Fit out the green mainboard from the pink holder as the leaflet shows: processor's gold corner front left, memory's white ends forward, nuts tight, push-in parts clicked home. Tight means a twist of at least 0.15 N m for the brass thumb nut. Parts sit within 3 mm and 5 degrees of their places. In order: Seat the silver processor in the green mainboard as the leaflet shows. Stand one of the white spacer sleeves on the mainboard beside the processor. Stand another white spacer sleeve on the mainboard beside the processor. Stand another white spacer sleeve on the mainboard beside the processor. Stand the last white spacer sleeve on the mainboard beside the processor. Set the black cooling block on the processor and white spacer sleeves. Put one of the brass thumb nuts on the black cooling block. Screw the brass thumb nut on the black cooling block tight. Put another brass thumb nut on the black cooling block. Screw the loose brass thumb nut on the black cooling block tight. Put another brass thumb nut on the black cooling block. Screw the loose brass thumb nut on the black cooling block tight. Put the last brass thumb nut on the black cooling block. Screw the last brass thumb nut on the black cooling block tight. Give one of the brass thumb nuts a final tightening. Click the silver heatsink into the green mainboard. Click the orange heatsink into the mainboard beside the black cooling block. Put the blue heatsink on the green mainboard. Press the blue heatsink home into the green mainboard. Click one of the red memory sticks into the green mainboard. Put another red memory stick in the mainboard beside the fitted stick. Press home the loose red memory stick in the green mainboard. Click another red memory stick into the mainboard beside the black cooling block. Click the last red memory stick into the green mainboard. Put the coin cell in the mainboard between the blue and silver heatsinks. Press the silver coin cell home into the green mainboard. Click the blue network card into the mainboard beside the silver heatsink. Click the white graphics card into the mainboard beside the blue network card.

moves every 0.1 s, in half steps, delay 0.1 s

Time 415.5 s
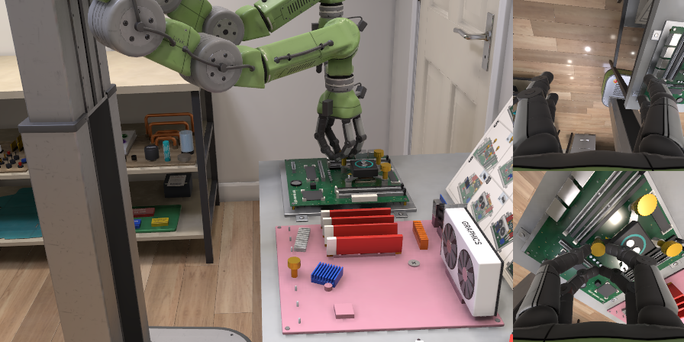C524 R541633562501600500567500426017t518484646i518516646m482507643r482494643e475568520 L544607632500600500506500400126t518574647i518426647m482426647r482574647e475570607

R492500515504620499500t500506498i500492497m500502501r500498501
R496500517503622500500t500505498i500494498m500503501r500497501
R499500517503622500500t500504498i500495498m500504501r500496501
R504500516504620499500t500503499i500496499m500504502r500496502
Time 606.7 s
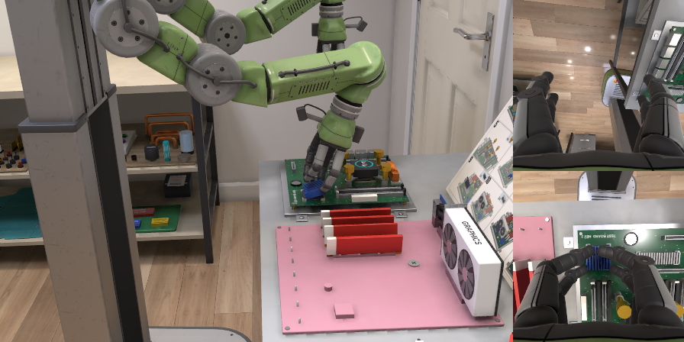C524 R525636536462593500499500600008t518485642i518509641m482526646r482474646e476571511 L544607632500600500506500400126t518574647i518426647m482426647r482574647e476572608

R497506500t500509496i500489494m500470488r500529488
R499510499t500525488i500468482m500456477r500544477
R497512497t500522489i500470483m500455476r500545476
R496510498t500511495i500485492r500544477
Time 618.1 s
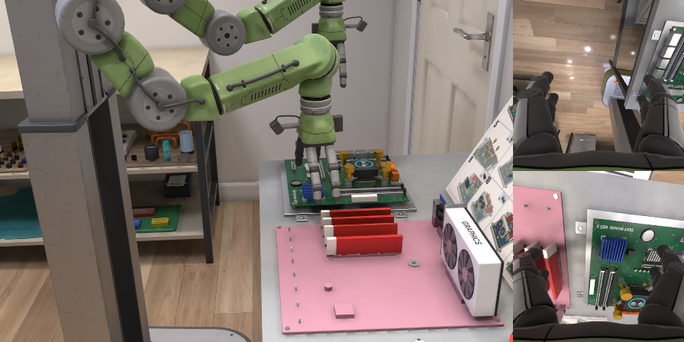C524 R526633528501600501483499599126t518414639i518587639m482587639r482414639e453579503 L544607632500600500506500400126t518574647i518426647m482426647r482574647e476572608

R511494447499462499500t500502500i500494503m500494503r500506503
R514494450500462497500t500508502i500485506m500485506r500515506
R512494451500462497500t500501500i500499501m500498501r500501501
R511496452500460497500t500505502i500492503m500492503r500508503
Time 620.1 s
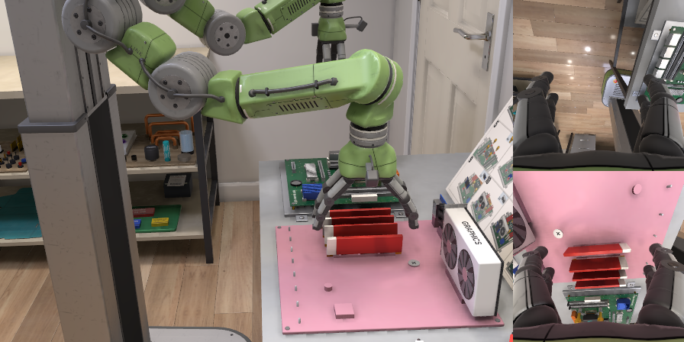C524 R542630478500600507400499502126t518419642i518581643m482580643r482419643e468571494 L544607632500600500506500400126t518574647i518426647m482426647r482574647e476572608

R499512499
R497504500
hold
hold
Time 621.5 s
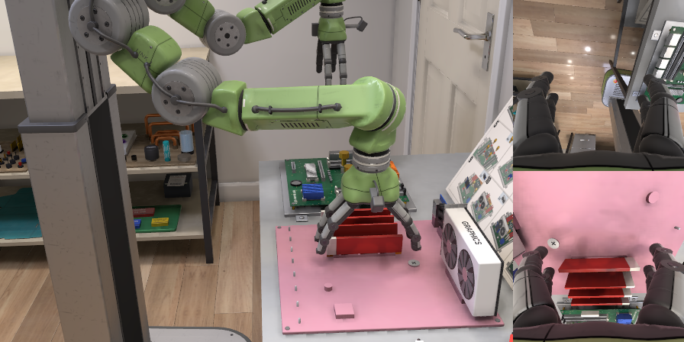C524 R542639477500600507400500500126t518419642i518581643m482581643r482419643e468573494 L544607632500600500506500400126t518574647i518426647m482426647r482574647e476572608

hold
Rt500504503i500496502m500497502r500503502
Rt500509504i500490504m500491504r500509504
Rt500512503i500487503m500487503r500513503
Ri500489502m500488502r500512502
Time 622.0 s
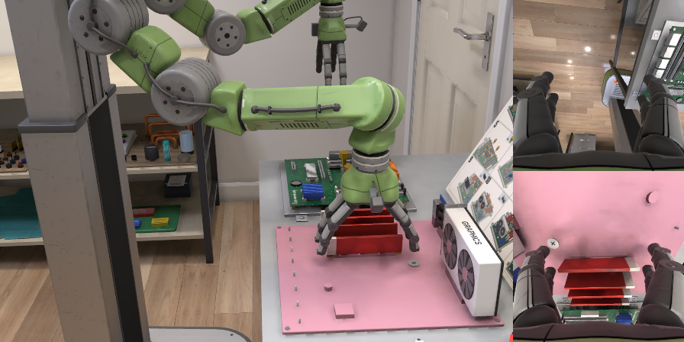C524 R542639477500600507400500500126t518424645i518577645m482578645r482422645e468573494 L544607632500600500506500400126t518574647i518426647m482426647r482574647e476572608

Rm500499501r500502501
Rt500501500i500497500
Rt500502500
Rt500502500
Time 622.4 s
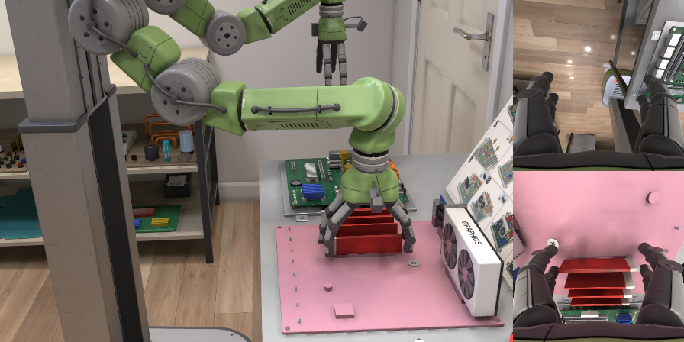C524 R542639477500600507400500500118t518432646i518566647m482574646r482426646e468573494 L544607632500600500506500400126t518574647i518426647m482426647r482574647e476572608

Rt500502502i500493502m500491503r500509503
Rt500512504i500477503m500474506r500527506
Rt500525503i500459500m500455505r500546504
Rt500532501i500453495m500442502r500558501
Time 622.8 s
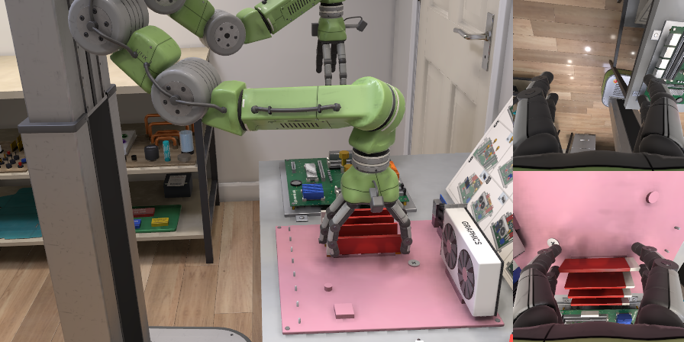C524 R542639477500600507400500500093t518441649i518551649m482573646r482428647e468573494 L544607632500600500506500400126t518574647i518426647m482426647r482574647e476572608

Rt500520500i500470496m500446503r500554502
Rt500477497i500538499m500492500r500507500
Rt500469497m500490500r500508500
Rm500489500r500510500
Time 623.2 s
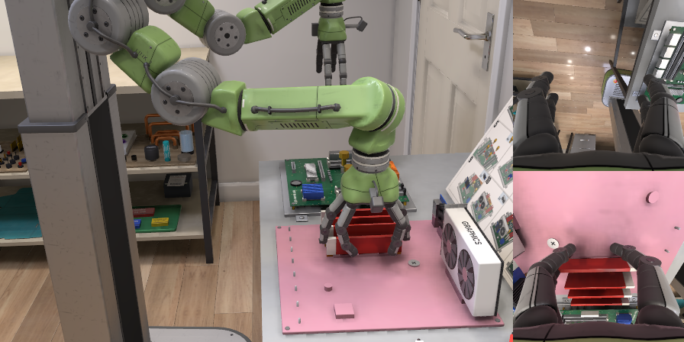C524 R542639477500600507400500500074t518449650i518539650m482573645r482428645e468573494 L544607632500600500506500400126t518574647i518426647m482426647r482574647e476572608

Rm500487501r500512501
Rm500486502r500514502
Rm500484503r500515503
Rm500483504r500517504
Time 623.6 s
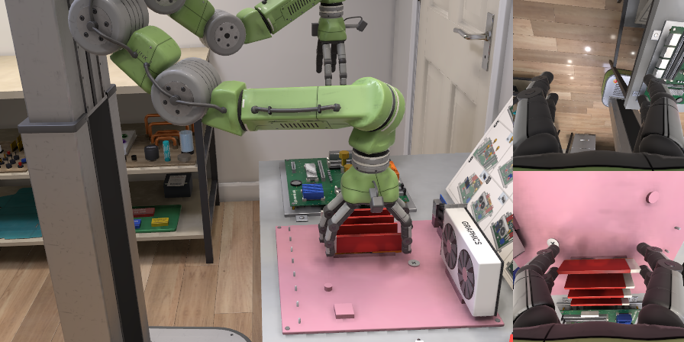C524 R542639477500600507400500500114t518435647i518564647m482572643r482428643e468573494 L544607632500600500506500400126t518574647i518426647m482426647r482574647e476572608

Rm500482505r500518505
Rm500481505r500519505
Rm500479506r500521506
Rm500478506r500522506
Rm500476506r500524506
Rm500475505r500525505
Rm500474505r500527505
R499490499m500472505r500528505
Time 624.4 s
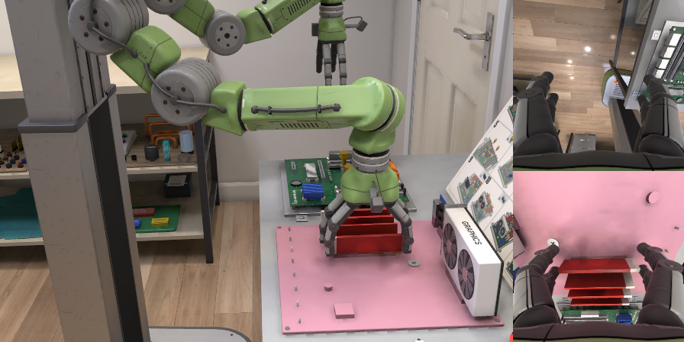C524 R542639477500600507400500500114t518435647i518565647m482572645r482428645e468573494 L544607632500600500506500400126t518574647i518426647m482426647r482574647e476572608

R499482499m500471505r500529505
R497478500m500470505r500531505
R499482501m500469505r500532505
Rm500467505r500533505
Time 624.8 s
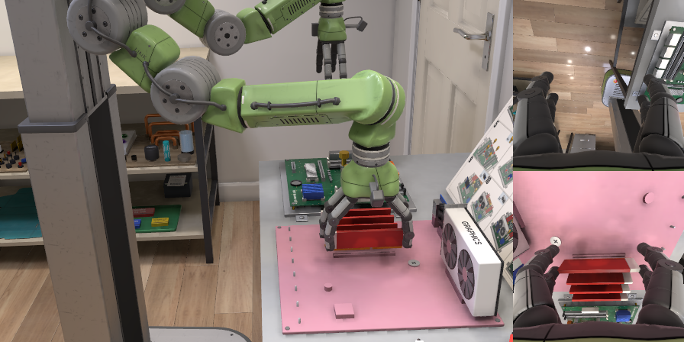C524 R542636477500600507400500500114t518435647i518565647m482571645r482428645e468573494 L544607632500600500506500400126t518574647i518426647m482426647r482574647e476572608

Rm500466504r500535505
Rm500465504r500536505
Rm500464504r500537505
R497494500m500463504r500539504
R498478504m500461504r500540504
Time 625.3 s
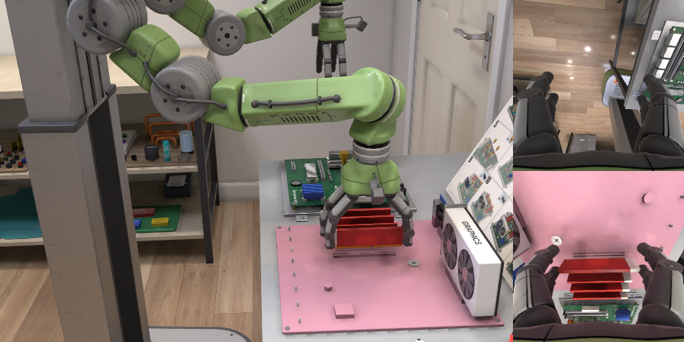C524 R542636477500600507400500500114t518435647i518565647m482571645r482428645e468573494 L544607632500600500506500400126t518574647i518426647m482426647r482574647e476572608

R499460514m500460504r500541504
R503446538m500459503r500542504
R506442565m500458503r500544503
R507450591499500501500m500457503r500545503
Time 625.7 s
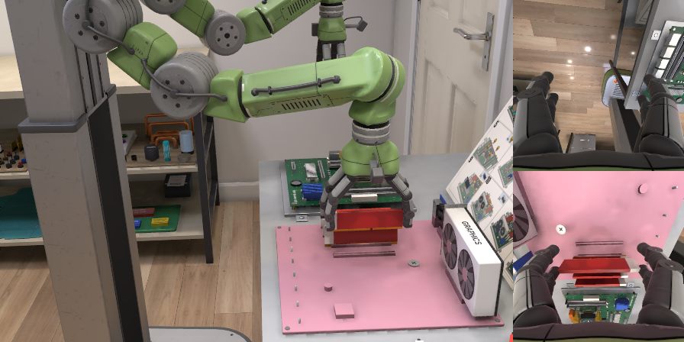C524 R543627482500600507400500500114t518434647i518565647m482571645r482428645e468571495 L544607632500600500506500400126t518574647i518426647m482426647r482574647e476572608

R511462607m500456503r500546503
R511474615499500501500r500547503
R512482617m500455503
R510490618499500499500m500454503r500548503
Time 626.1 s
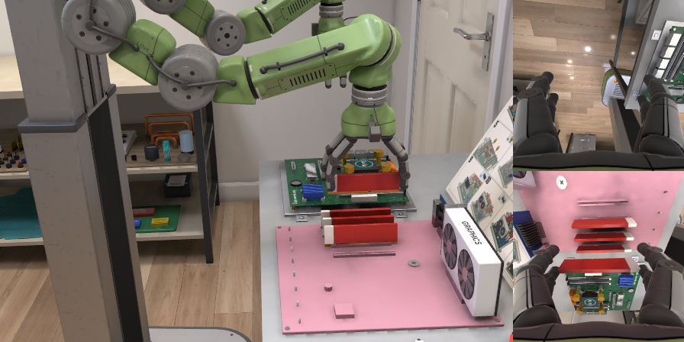C524 R545620504500600505400500500114t518434647i518565647m482571645r482429645e469569500 L544607632500600500506500400126t518574647i518426647m482426647r482574647e476572608

R512494617499500499500m500453503r500549503
R511494615m500452503
R511494615500500500500
R510496618m500451503
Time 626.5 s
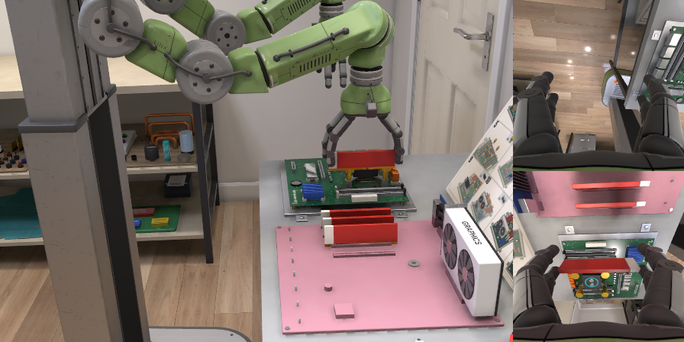C524 R548619529500600503400500500114t518435647i518565647m482571645r482429645e474569507 L544607632500600500506500400126t518574647i518426647m482426647r482574647e476572608

R512496617500500500500
R512498617500500500500
R511502615
R511512609500500497500
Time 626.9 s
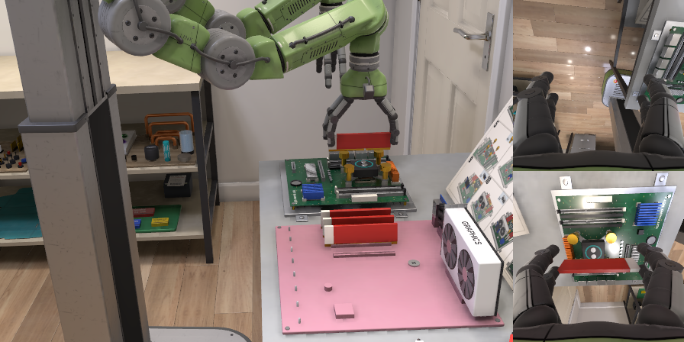C524 R551619556499600501400499500114t518435647i518565647m482571645r482429645e484565520 L544607632500600500506500400126t518574647i518426647m482426647r482574647e476572608

R510524600
R508538574501500499500
R505546547
R502542520
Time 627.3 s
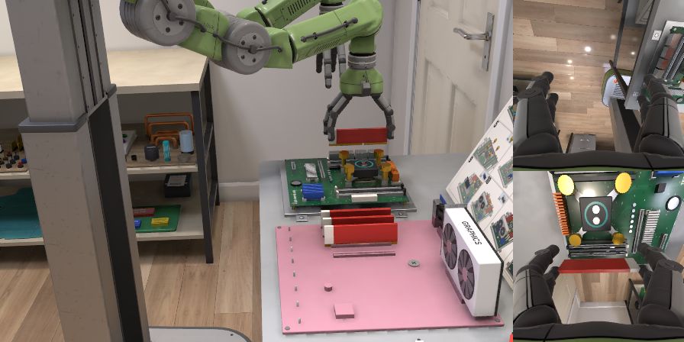C524 R553625572499600500400499500114t518435647i518565647m482571645r482429645e489563528 L544607633500600500506500400126t518574647i518426647m482426647r482574647e476572608

R498530504
R497516497
hold
hold
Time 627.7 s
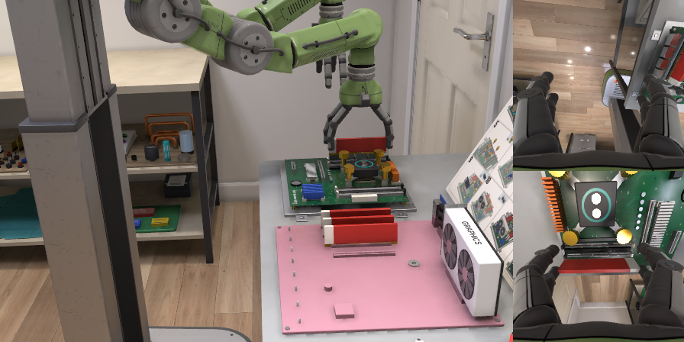C524 R553631574500600501400500500114t518435647i518565647m482571645r482429645e490563530 L544607632500600500506500400126t518574647i518426647m482426647r482574647e476572607

hold
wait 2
R499498496
hold
R499498496
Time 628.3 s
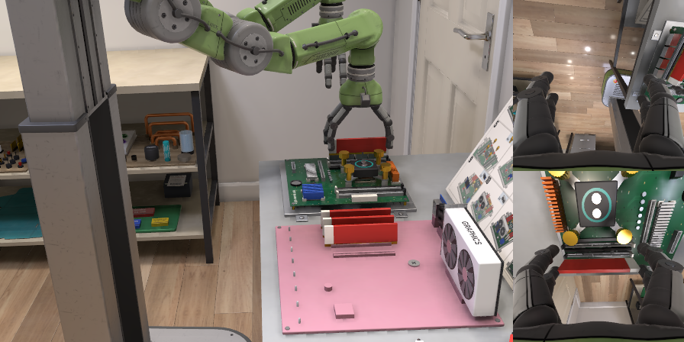C524 R554631573500600501400500500114t518435647i518565647m482571645r482429645e489564530 L544607632500600500506500400126t518574647i518426647m482426647r482574647e476572608

hold
hold
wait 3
R497504500500498500500
R499512501
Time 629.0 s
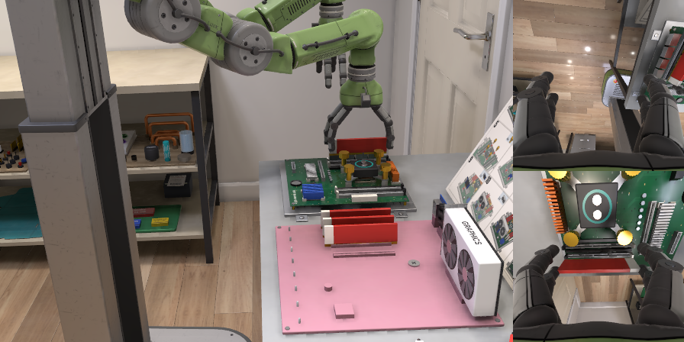C524 R554631573500600501400500500114t518435647i518565647m482571645r482429645e489564530 L544607632500600500506500400126t518574647i518426647m482426647r482574647e476572608

R499516501
R497514500
R497516497500500500500
R496520496499500501500
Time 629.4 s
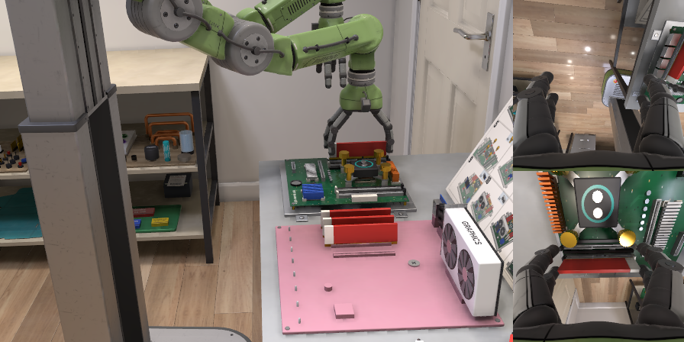C524 R554634574500600501400500499114t518435647i518565647m482571645r482429645e490564530 L544607632500600500506500400126t518574647i518426647m482426647r482574647e476572608

R496520496497500503500
R495520494
R495520494497500503500
hold
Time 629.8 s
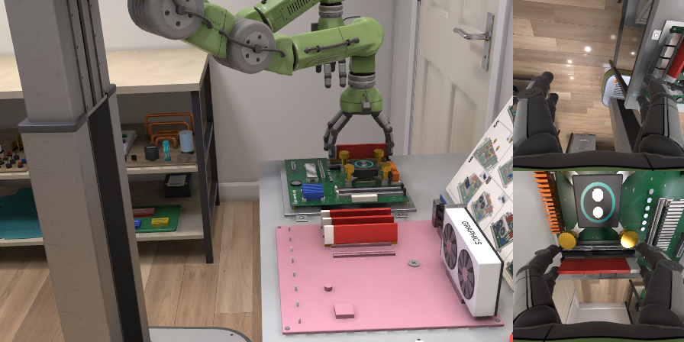C524 R554635574499600501400499499114t518435647i518565647m482571645r482429645e491563531 L544607632500600500506500400126t518574647i518426647m482426647r482574647e476572608

hold
hold
R495506494499500499500
R497500494500500497500
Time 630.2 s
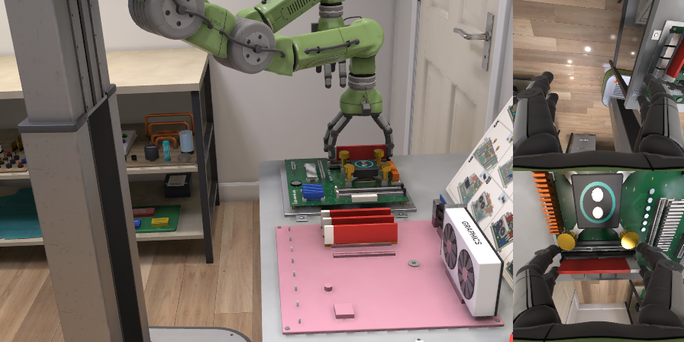C524 R554636574500600501400500499114t518435647i518565647m482571645r482429645e491564531 L544607632500600500506500400126t518574647i518426647m482426647r482574647e476572608

hold
R497500497
hold
hold
Rt500493500i500508500m500458508r500542508
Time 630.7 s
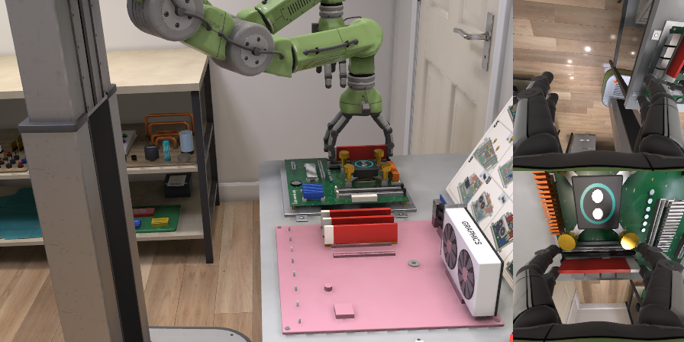C524 R554636574500600501400500499114t518435647i518565647m482571645r482429645e490564530 L544607632500600500506500400126t518574647i518426647m482426647r482574647e476572608

Rt500487497i500513497m500466508r500534508
Rt500488496i500513496m500470508r500530508
Rt500493497m500471507r500528507
Rm500472507r500527507
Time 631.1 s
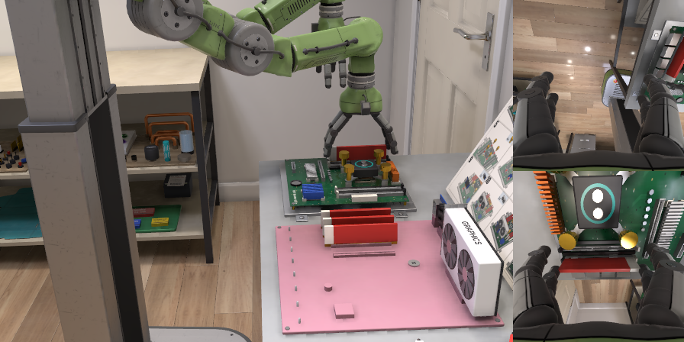C524 R554635574500600501400500499126t518422644i518578644m482572647r482428647e490564530 L544607632500600500506500400126t518574647i518426647m482426647r482574647e476572608

Rm500474507r500525506
Rm500475506r500523505
Rm500476506r500522505
Rm500478505r500520504
Rm500479505r500518504
Rm500481504r500516504
Rm500483504r500515504
Rm500484504r500513503
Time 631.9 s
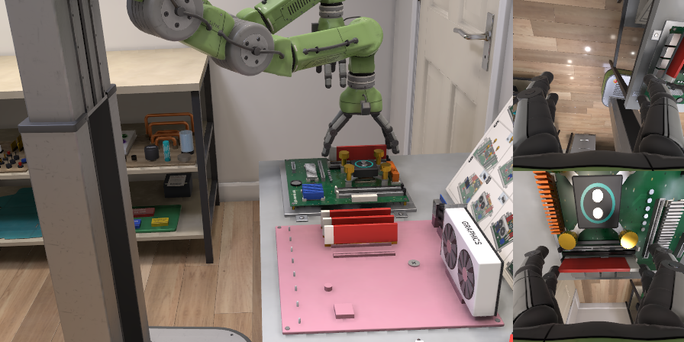C524 R554635574500600501400500499126t518420643i518580643m482573646r482428647e490564530 L544607632500600500506500400126t518574647i518426647m482426647r482574647e476572608

Rm500486504r500512503
Rm500488503r500510503
Rm500489503r500509503
Rm500490503r500508502
Rm500492503r500506502
Rm500493502r500505502
Rm500495502r500504501
Rm500496502r500503501
Rm500497501r500501501
Rm500498501r500500501
Rm500499500r500499500
Rm500501500r500499500
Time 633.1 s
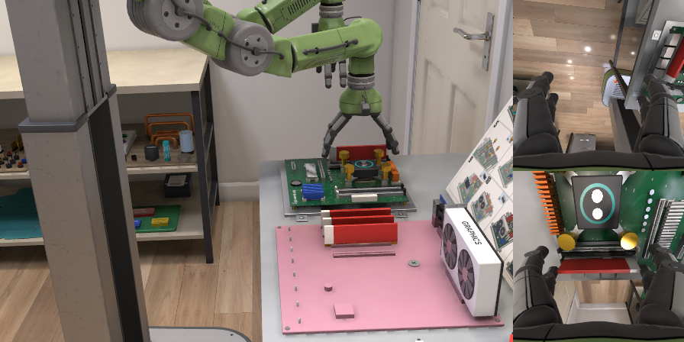C524 R554636574500600501400500499126t518420643i518580643m482574646r482425645e490564530 L544607632500600500506500400126t518574647i518426647m482426647r482574647e476572608

Rm500502499r500498499
Rm500503499r500498499
Rm500504498r500497498
Rm500504498r500497498
hold
R499492499
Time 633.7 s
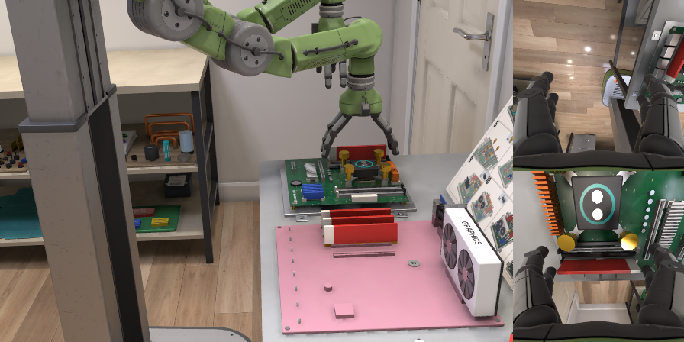C524 R554636574500600500400500499126t518420643i518580643m482579644r482421643e490564530 L544607632500600500506500400126t518574647i518426647m482426647r482574647e476572608

R499480499497500500500
R499472501487500501500
R497472506475500499500
R498476507469500499500
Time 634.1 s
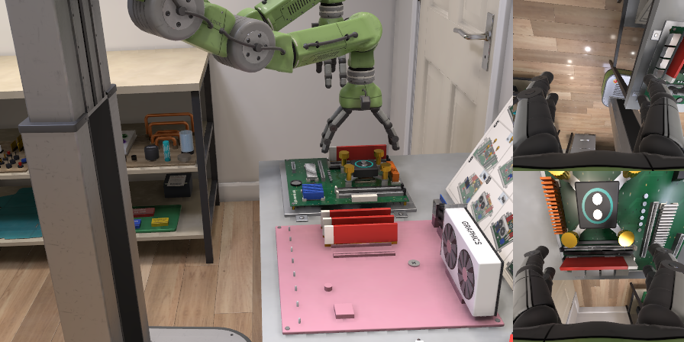C524 R554632574500600495400500499126t518420643i518580643m482580643r482420643e490563532 L544607632500600500506500400126t518574647i518426647m482426647r482574647e476572608

R497478506469500499500
R498482504477500499500
R499490499489500500500
hold
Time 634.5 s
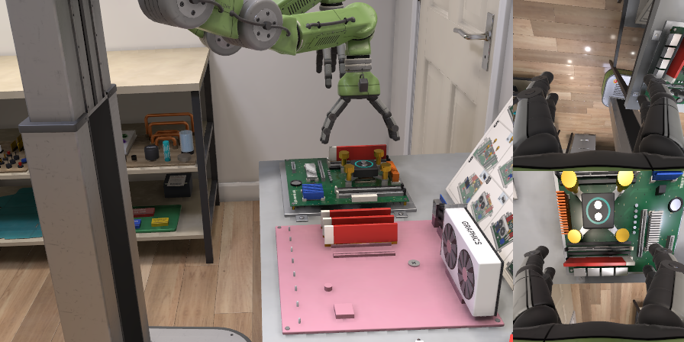C524 R554628575500597476400500499126t518420643i518580643m482580643r482420643e495554541 L544607633500600500506500400126t518574647i518426647m482426647r482574647e476572608

hold
hold
R497498500t500507504i500496503m500496503r500504503
Rt500513504i500490504m500490504r500509504
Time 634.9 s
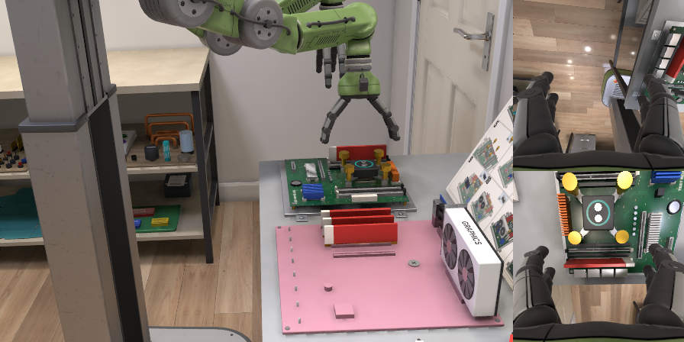C524 R554628574500597476400500499126t518422644i518579643m482579644r482421643e495554541 L544607632500600500506500400126t518574647i518426647m482426647r482574647e476572608

Rt500512502i500489503m500489503r500511503
Ri500489501m500489501r500511501
Rt500501499i500489500m500489500r500511500
Rt500499500i500488500m500489500r500512500
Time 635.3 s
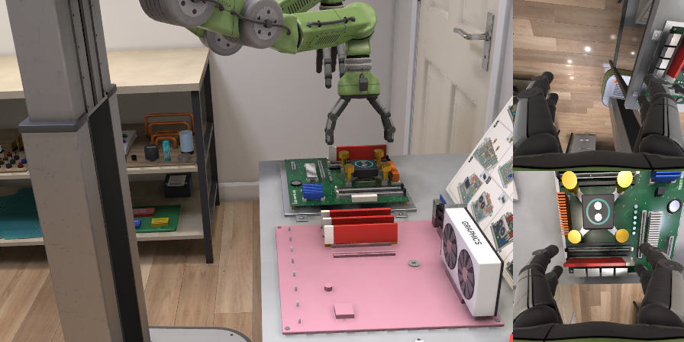C524 R554628575500597476400500499117t518434646i518566647m482566647r482434647e495554541 L544607632500600500506500400126t518574647i518426647m482426647r482574647e476572608

Rt500503500i500495500m500495500r500505500
Rt500509500i500495500m500495500r500505500
Rt500508500i500498500m500499500r500502500
Rt500506502i500484501m500484501r500516501
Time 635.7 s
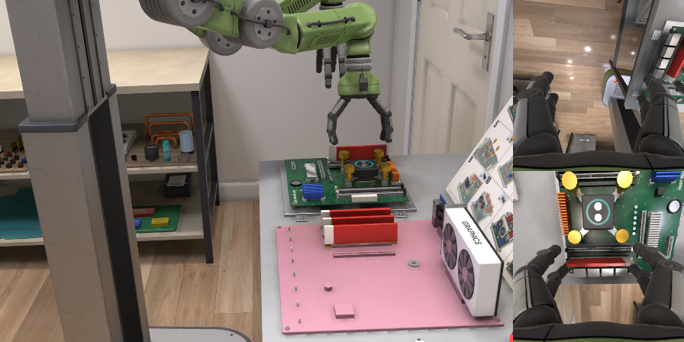C524 R554628574500597476400500499100t518441647i518557646m482557647r482443647e495554541 L544607632500600500506500400126t518574647i518426647m482426647r482574647e476572608

Rt500499500i500499500m500499500r500501500
Rt500501500i500499500m500498500r500502500
Rt500502499i500506499m500506499r500494499
hold
